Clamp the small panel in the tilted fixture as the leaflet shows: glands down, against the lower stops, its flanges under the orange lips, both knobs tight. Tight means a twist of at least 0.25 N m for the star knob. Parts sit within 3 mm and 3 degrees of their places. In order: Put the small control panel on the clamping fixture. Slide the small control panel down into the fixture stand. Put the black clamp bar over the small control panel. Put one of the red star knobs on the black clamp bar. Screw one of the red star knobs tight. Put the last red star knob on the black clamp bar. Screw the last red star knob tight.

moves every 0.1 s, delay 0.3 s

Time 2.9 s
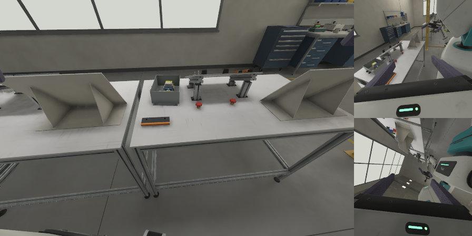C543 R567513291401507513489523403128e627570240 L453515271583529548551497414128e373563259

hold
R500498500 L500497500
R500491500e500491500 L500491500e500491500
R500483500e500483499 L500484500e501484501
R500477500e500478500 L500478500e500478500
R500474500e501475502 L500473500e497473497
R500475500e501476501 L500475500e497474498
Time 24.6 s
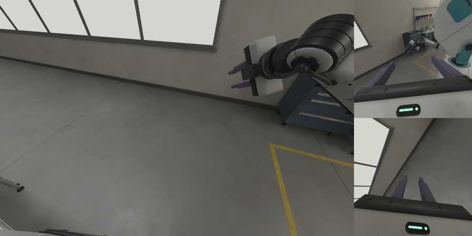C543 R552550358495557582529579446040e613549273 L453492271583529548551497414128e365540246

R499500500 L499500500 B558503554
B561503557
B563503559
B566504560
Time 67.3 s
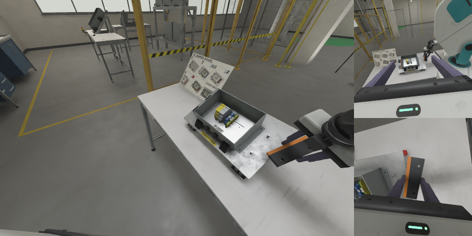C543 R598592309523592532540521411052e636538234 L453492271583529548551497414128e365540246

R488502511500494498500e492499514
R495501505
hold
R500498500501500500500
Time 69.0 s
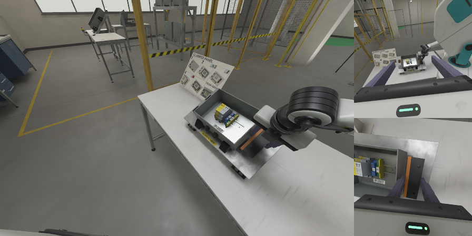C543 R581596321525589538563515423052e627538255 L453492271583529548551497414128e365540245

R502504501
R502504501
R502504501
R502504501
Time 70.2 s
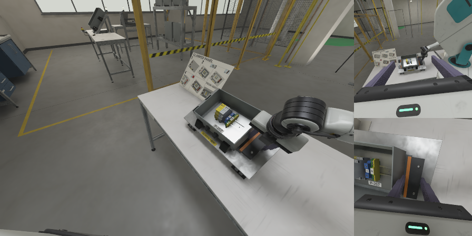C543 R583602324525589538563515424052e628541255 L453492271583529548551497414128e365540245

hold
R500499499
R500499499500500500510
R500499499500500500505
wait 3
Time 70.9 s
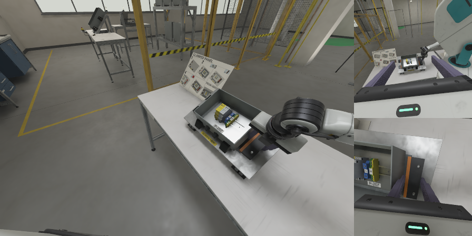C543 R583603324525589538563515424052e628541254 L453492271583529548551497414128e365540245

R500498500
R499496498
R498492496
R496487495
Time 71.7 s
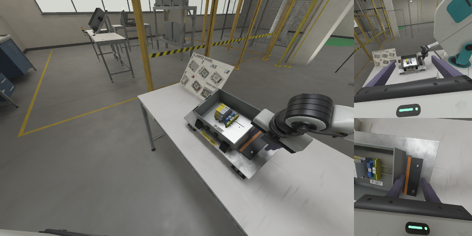C543 R582598322525589538563515424057e628540254 L453492271583529548551497414128e365540245

R497486493
R498491495
hold
R500499500
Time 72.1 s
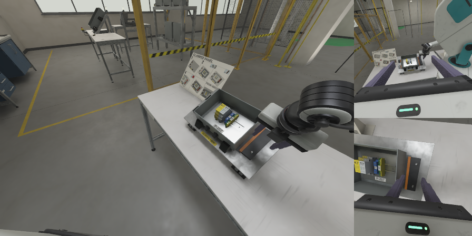C543 R580590317525589538563515424057e628536254 L453492271583529548551497414128e365540246

hold
hold
hold
R500496500
R501490501
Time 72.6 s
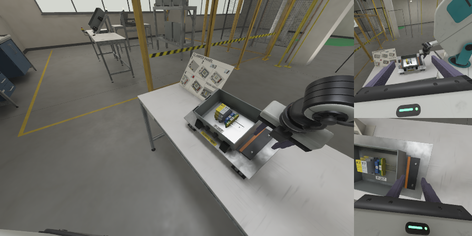C543 R580588316525589538563515424057e628535254 L453492271583529548551497414128e365540245

R505477504502500500500
R511467508504500500500
R524465516505500500500
R535470524505500501500
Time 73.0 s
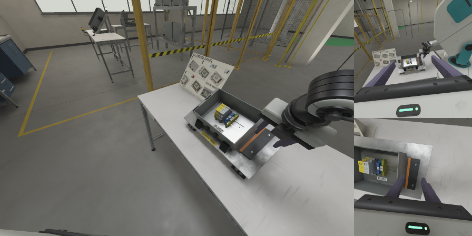C543 R580586317525589538563515424057e628535254 L453492271583529548551497414128e365540245

R545482529504500503500
R551495532500500504500
R552507532495500505500e502502496
R550517530491500506500e497499507
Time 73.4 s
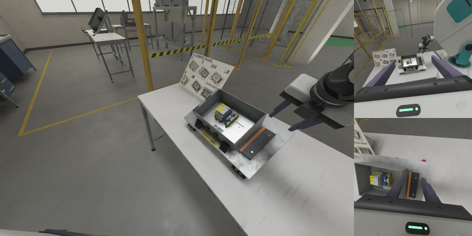C543 R592571325524586544563522425057e631532249 L453492271583529548551497414128e365540246

R543525525487501507500e492501518
R536529520485501508500e486505530
R528533515484501507500e482505533
R520538510484501507500
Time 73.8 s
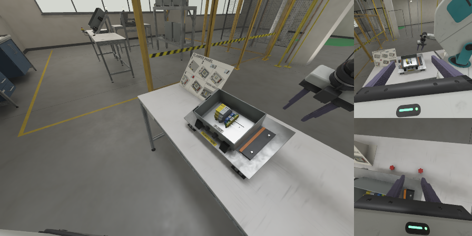C543 R614575339516592535560519423057e632532247 L453492271583529548551497414128e365540246

R514541506485501506500
R508549503488501505500
R504557501491501503500
R501556500
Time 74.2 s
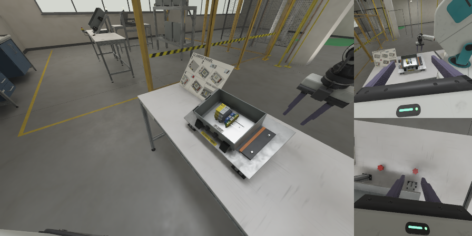C543 R626590345504599511558507419057e624534261 L453492271583529548551497414128e365540245

R500548500499500500500
R500532499
R500517500
R500506501
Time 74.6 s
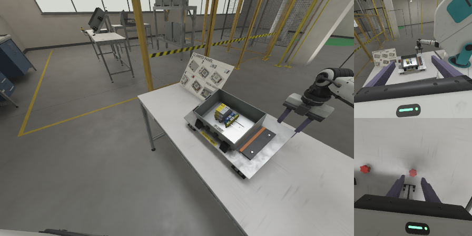C543 R627613345500600500557500418057e615542271 L453492271583529548551497414128e365540245

R499502500
hold
hold
R501500500500498500500
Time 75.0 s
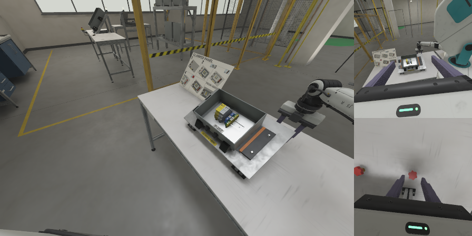C543 R627620345500600500557500418057e614546272 L453492271583529548551497414128e365540245

R500501501500495500500
R500502501500491500500
R500503501500488500500
R500505501500487500500
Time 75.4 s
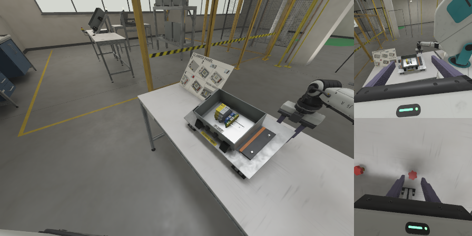C543 R627620345500600500559500419057e614546271 L453492271583529548551497414128e365540245

R500507501500488500500
R500511500500492499500
R500515500500496499500
R500517500
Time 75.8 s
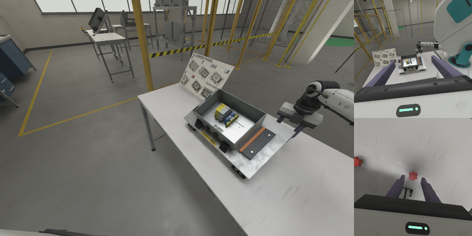C543 R627621346500600500572500431057e613547272 L453492271583529548551497414128e365540245

R500516500
R500514500
R500511500
R500507500
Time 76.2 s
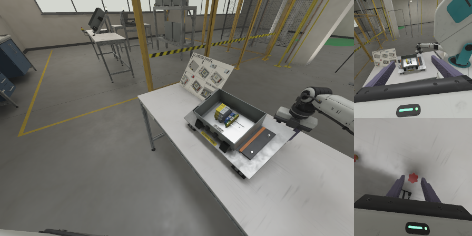C543 R627628346501600500576500435057e612550273 L453492271583529548551497414128e365540245

R500504500
hold
hold
R501500500500500500460
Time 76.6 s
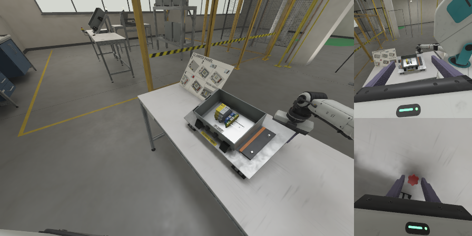C543 R627632346501600500576500435057e611552273 L453492271583529548551497414128e365540245

R501501500500500500460
R500501500500500500460
hold
hold
R500500500500500500460
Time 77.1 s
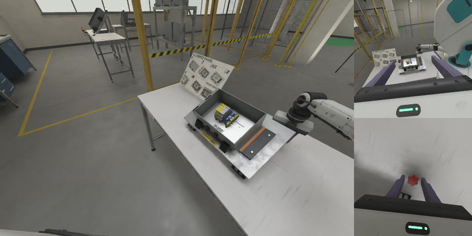C543 R627633346501600500576500435057e611552274 L453492271583529548551497414128e365540245

R500500500500500500490
R500500500500500500490
R500500500500500500490
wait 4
R500496500
R500490500
R500476500
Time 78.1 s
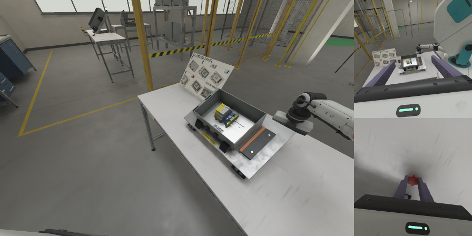C543 R627633346501600500576500435034e611552273 L453492271583529548551497414128e365540245

R500462500
R500448500
R499440500
R499438500500499500500
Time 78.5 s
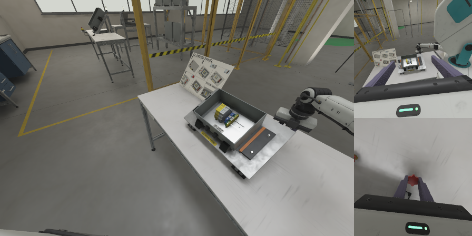C543 R627625346501600500576500435034e612550272 L453492271583529548551497414128e365540245

R499439500502497499500
R495442498507492497500
R489447496511487494500
R482460492512484492500
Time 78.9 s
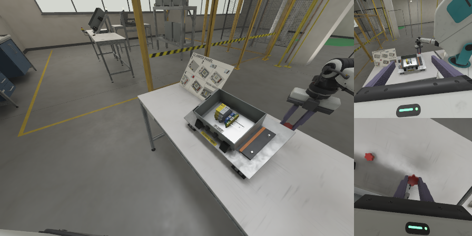C543 R627599346501600501577500436034e615539271 L453492271583529548551497414128e365540245

R476472489513483490500
R470479485512481489500
R462485480510479488500
R455492476508479486500
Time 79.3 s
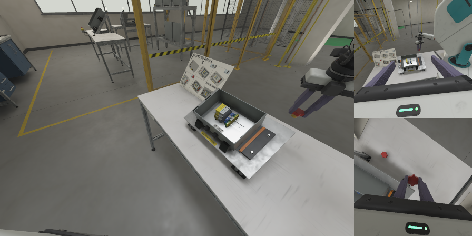C543 R621579343510598519588500453034e624531260 L453492271583529548551497414128e365540246

R450500473505478484500
R448507471501478484500
R448514470496479484500e493496515
R449521469491480485500e486494527
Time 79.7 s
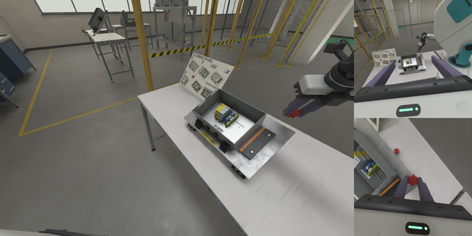C543 R604573334521590539597486481034e631531248 L453492271583529548551497414128e365540246

R452528470486481486500
R458534473483481487500
R469536480482483490500e476501534
R481533486484487493500e482496523
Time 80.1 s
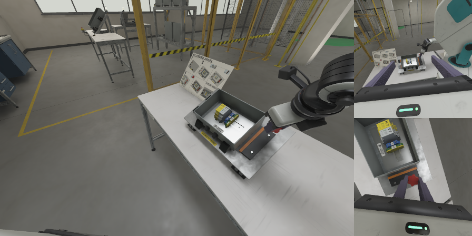C543 R583580320529586541592463513034e629530253 L453492271583529548551497414128e365540246

R490522492489492497500e490497512
R497511497494496499500e496501505
R499505499e498501502
hold
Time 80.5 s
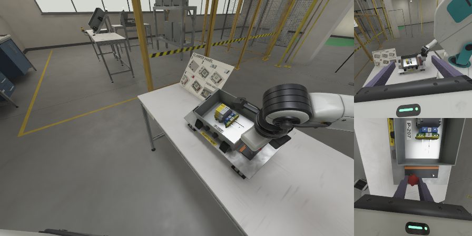C543 R571594312535590527580456542034e619530267 L453492271583529548551497414128e365540245

hold
hold
hold
R501502501
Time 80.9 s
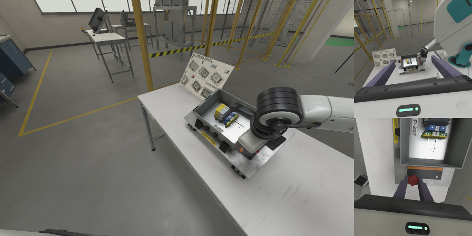C543 R571596311535591525579458545034e617530268 L453492271583529548551497414128e365540246

R502504501
R503506502
R504508503
R504509502501499500500
R503508502
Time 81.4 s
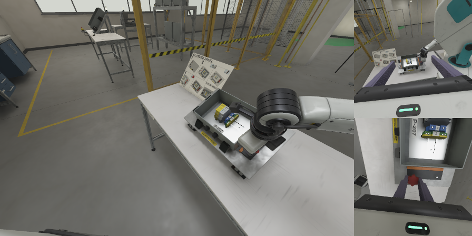C543 R571597312535590525579458545034e618530268 L453492271583529548551497414128e365540246

R502506502500500500500
R502505502
R502505501
R502504501
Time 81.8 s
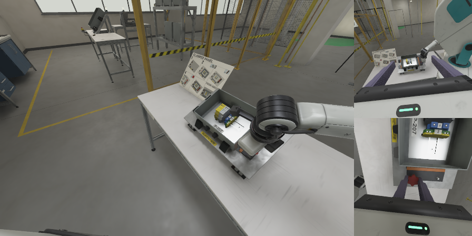C543 R573601313534590526578457545034e619532267 L453492271583529548551497414128e365540246

R501503502
R501503502
hold
hold
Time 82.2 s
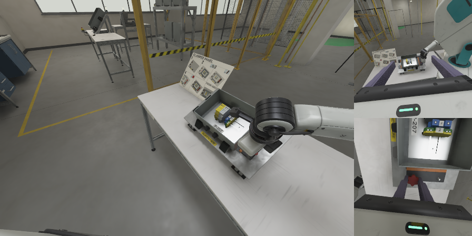C543 R573603313535590525578458545034e619533267 L453492271583529548551497414128e365540246

R501503501508520505500
R501503502516540511500
R501503502519547513500
R501503502519547513500
R501503502519547513500
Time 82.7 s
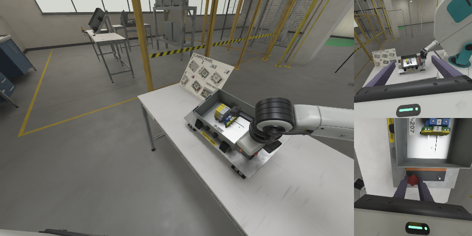C543 R574603313535590525584458534033e619534267 L453492271583529548551497414128e365540246

R501503502519547513500
R501503502520547513500
R501503502520548513500
R501503502520548514500e501505498
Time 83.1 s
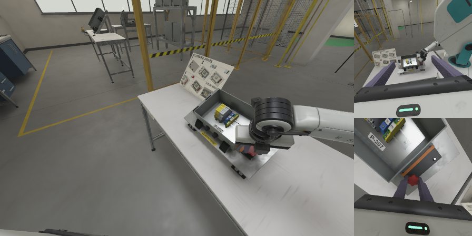C543 R574603313535590525589477460033e619538267 L453492271583529548551497414128e365540246

R501503502520547514500e501498498
R501503502520547513500
R501503502520547513500e502503498
R501503501520547513500e502499498
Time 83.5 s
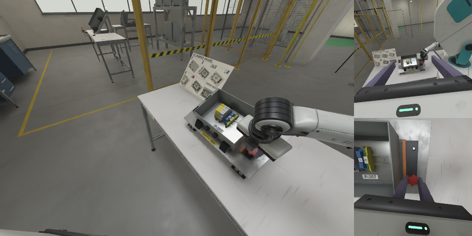C543 R574603313535590525540509409034e619541267 L453492271583529548551497414128e365540246

R501503501520547513500
R501503501520547513500e503501497
R501503501520547513500e502497498
R501503501520548513500
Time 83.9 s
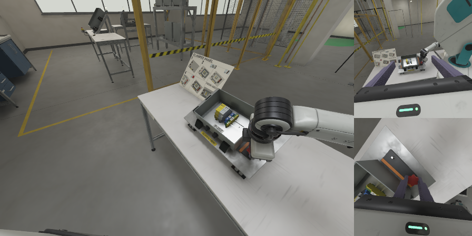C543 R574603313535590524468536412034e619541267 L453492271583529548551497414128e365540246

R501503501520548513500e502503498
R501503501520547513500e502498498
R501503501520547513500
R501503501520547513500e500503499
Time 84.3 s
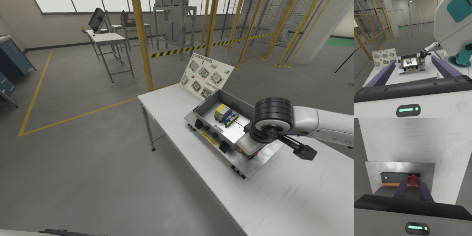C543 R574603313535590524415542468033e619541267 L453492271583529548551497414128e365540246

R501503501519547513500e501499499
R501503501519547513500
R501503501520548513500e501500499
R501503501520548513500
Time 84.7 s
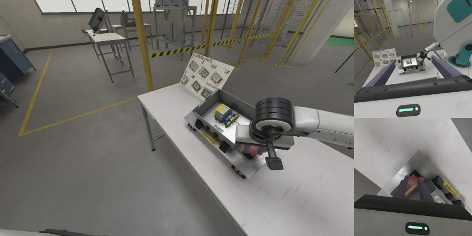C543 R574603313535590525412522543034e619542267 L453492271583529548551497414128e365540246

R501503501518544512513e502504498
R501503501512527508500
R501503501505510503500
hold
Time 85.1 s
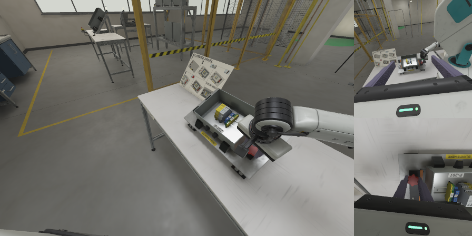C543 R574603313535590525462490592033e619542267 L453492271583529548551497414128e365540246

R500501501
hold
R500500500499496499500
R500500500492480495500
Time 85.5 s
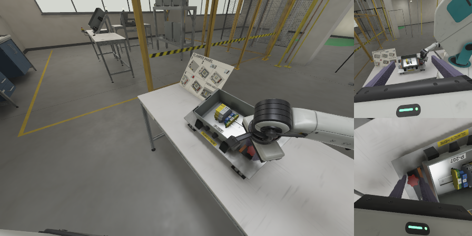C543 R574604313535590525487478597047e619543267 L453492271583529548551497414128e365540246

R500500500485462490500
R500500500482454487500
R500500500482452487500
R500499500482452487500e501489500
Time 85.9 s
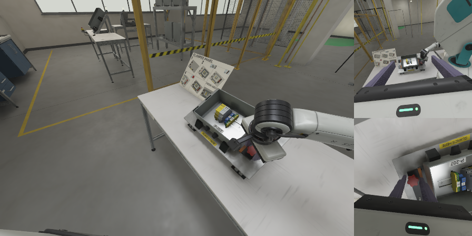C543 R574604313535590525473484595047e619542267 L453492271583529548551497414128e365540246

R500500500481453487500
R499500500481453487500
R500500500481452487500
R500500500482452487500e499489500
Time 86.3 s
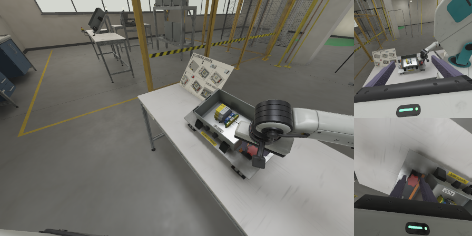C543 R574604313535590526417517554047e619538267 L453492271583529548551497414128e365540246

R500500500482452488500
R500500500481452487500
R500500500481453487500
R500500500481453487500
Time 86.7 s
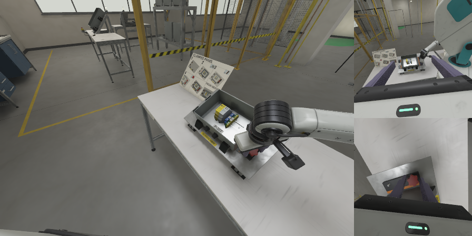C543 R574604313535590526411541480047e619534267 L453493271583529548551497414128e365540246

R500500500481452487500
R500500500481452487500e498488500
R500500500482452487500
R500500500482453487500
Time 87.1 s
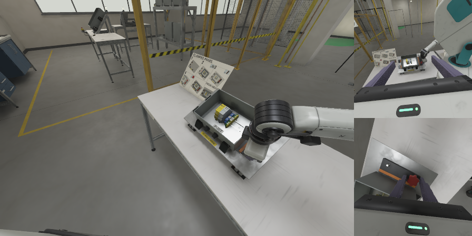C543 R574604313535590525458539418047e618531267 L453492271583529548551497414128e365540246

R500500500481453487500
R500500500481452487500
R500500500481452487500
R500500500481453487500e497490501
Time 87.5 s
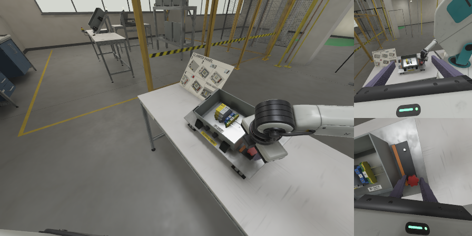C543 R574603313535590526532515406047e618526267 L453492271583529548551497414128e365540245

R500500500482453487500
R500499500482452487500
R500500500481452487500
R500500500481452486500
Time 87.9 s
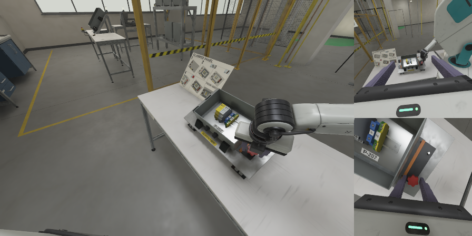C543 R574604313535590525581485444047e617523267 L453492271583529548551497414128e365540246

R500500500483456487460
R500500500489472492460
R500500500496489497460
Re499496500
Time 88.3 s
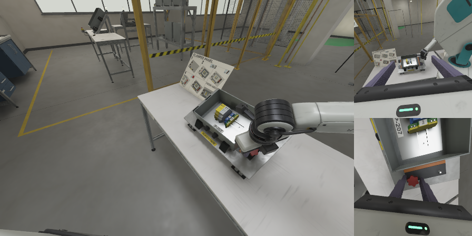C543 R574604313535590525587459528047e616520267 L453492271583529548551497414128e365540246

R500500500500500500465
hold
hold
hold
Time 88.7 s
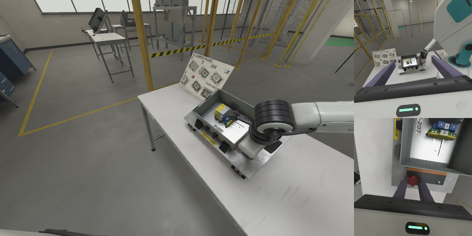C543 R574604313535590526573457552034e615519267 L453492271583529548551497414128e365540246

hold
R500500500508520506500
R500500500516540511500
R500500500518547513500
R500500500519547514500
R500500500519547514500e503506498
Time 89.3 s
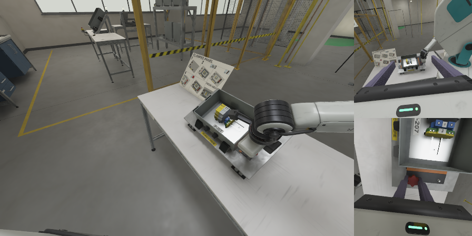C543 R574604313535590526580457541034e616519267 L453492271583529548551497414128e365540246

R500500500519547514500
R500500500519547514500
R500500501519547514500
R500500501519546514500
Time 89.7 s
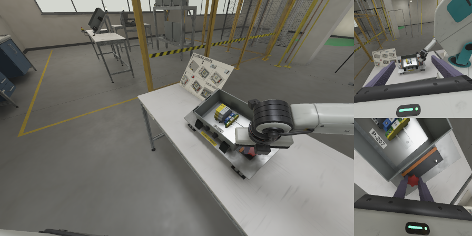C543 R574604313535590525590474466034e616523268 L453492271583529548551497414128e365540246

R500500501520546513500e503506498
R500500501520547513500
R500500501520547513500
R500500501520547513500
